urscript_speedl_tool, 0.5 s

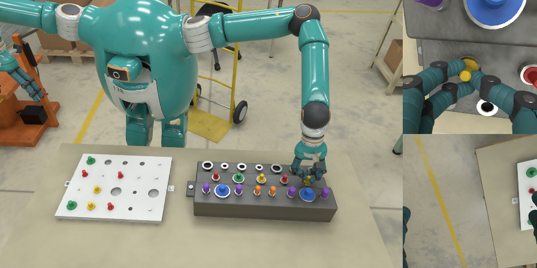R -580 554 775, 0 100 0, 97 0 -23, 126, tips 0 -75 146, 12 74 147, -12 74 147. L 330 745 593, 12 99 -9, -99 12 5, 0, tips 0 7 144, 12 -12 147, -12 -1 143. Base. Camera 830, 0 69 73, 100 0 0

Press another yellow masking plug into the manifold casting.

speedl(in_tool([0.000, 0.000, 0.000, 0.00, 0.00, 0.00]), a=5) # right
rq_move(0) # right
set_thumb([0.000, 0.000, 0.000]) # right
set_index([0.000, 0.000, 0.000]) # right
set_middle([0.000, 0.000, 0.000]) # right
speedl(in_tool([0.001, -0.002, -0.021, 0.00, 0.00, 0.00]), a=5) # left
rq_move(255) # left
set_thumb([0.000, 0.002, 0.003]) # left
set_index([0.000, 0.003, -0.001]) # left
set_middle([0.000, 0.000, 0.000]) # left
set_base([0.000, 0.000, 0.000])
